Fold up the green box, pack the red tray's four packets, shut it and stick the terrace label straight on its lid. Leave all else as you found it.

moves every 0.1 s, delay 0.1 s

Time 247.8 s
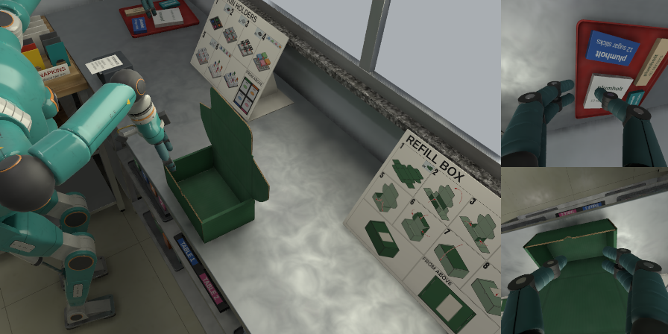C546 R449688444521597509463500593053t500465645i512535646m488534647e408629370 L400705676511596527459480589030t500524646i512477647m488477647e330643622

L500501500t500498499i500501499
L499509500500500501500t500499500i500502500m500501500
L498519499499500502500t500497500i500504500m500504500
L497531499499500503500t500495498i500503499m500503499
L496538500498500504500t500497500i500503500m500503500
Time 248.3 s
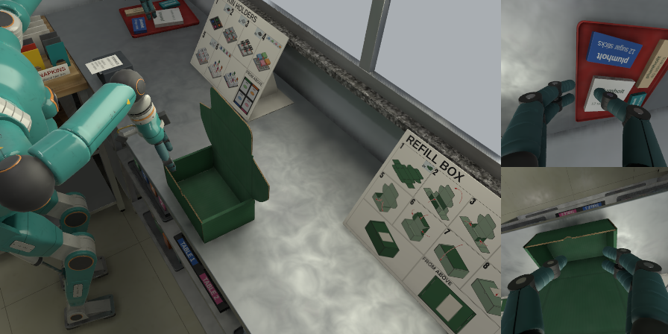C546 R449688444521597509463500593053t500465645i512535646m488534647e408629370 L400709676509596526459480589027t500522646i512479647m488478647e331644623

L497536500t500497499i500502499
L498529499499500502500t500494499i500505499m500504499
L499520500t500499500i500501500m500501500
L500512500t500502501i500499501
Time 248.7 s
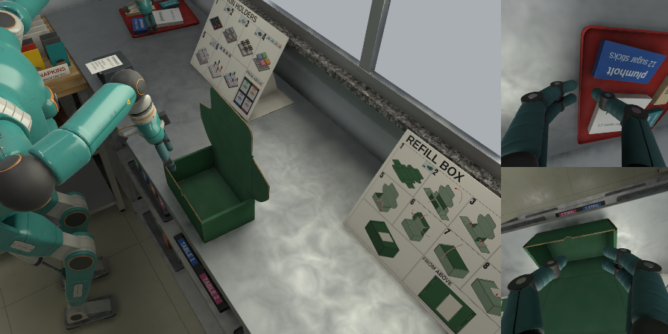C546 R449688444521597509463500593053t500465645i512535646m488534647e408629370 L399723676505597524460480589019t500518645i512482646m488481646e334650623

L500506500
hold
L500500500
Lt500495500i500505500m500504500
hold
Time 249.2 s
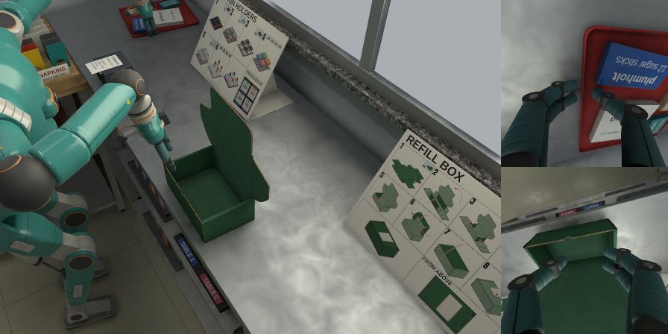C546 R449688444521597509463500593053t500465645i512535646m488534647e408629370 L399726676505597524460480589020t500519646i512482646m488482646e334652623

Lt500495500m500504500
Lt500495500i500505500m500504500
Lt500495500i500505500m500504500
Lt500495500i500505500m500504500
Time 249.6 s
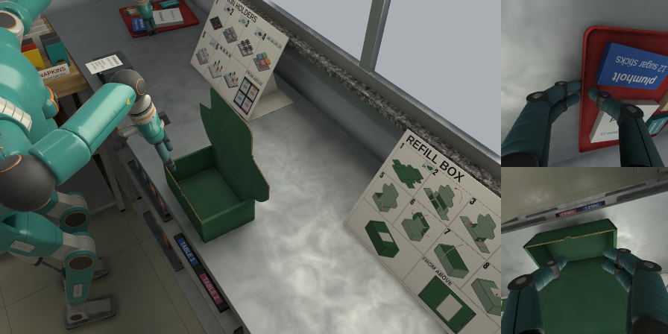C546 R449688444521597509463500593053t500465645i512535646m488534647e408629370 L399727676505597524460480589010t500514646i512487646m488486646e334652623

Lt500495500i500500499m500504500
Lt500495500i500499500m500504500
Lt500496500m500505500
Lt500497498i500504499m500502499
